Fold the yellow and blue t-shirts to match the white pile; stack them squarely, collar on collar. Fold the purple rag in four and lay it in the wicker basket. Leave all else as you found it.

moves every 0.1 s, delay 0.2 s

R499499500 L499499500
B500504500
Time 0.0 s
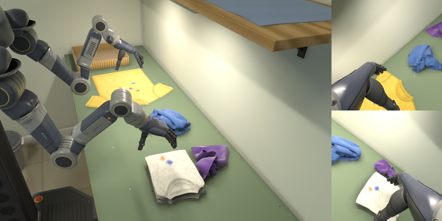C535 R494664431500600500596500529096t515488623i521606624m504606625r487607622l472604602e416665422 L459639545500600500404500472096t515512623i521394624m504394625r487393622l472396602e400655531

B499514500
B497528500
B496541500
B495550500
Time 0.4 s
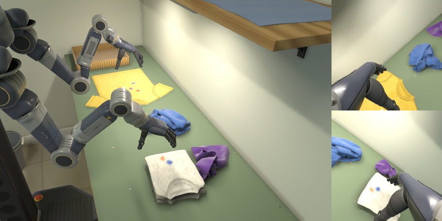C535 R493664436499600501596500528096t515488623i521606624m504606625r487607622l472604602e413665428 L457639549499600501404499472096t515512623i521394624m504394625r487393622l472396602e398655537

B495556499
B495559499
B495558500
B495554500
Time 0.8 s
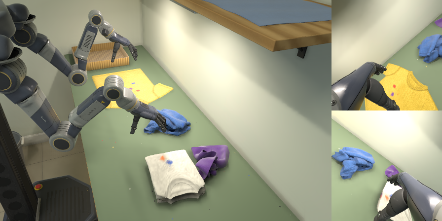C535 R483663460500600500596500528096t515488623i521606624m504606625r487607622l472604602e404665451 L448639573500600500404500472096t515512623i521394624m504394625r487393622l472396602e389655560

B496547500
B497536500
B498523500
B499510500
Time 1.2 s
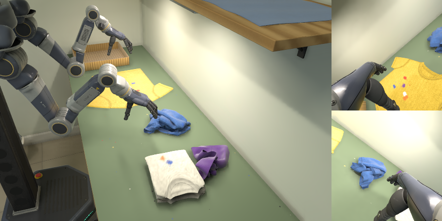C535 R475663480500600499596500528096t515488623i521606624m504606625r487607622l472604602e396665470 L440639594500600499404500472096t515512623i521394624m504394625r487393622l472396602e381655579

hold
hold
hold
hold
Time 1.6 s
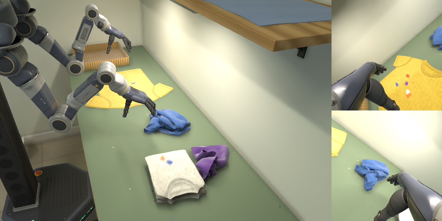C535 R475664481500600500596500528096t515488623i521606624m504606625r487607622l472604602e396665472 L439639594499600500404499472096t515512623i521394624m504394625r487393622l472396602e380655582

hold
hold
L499500499
hold
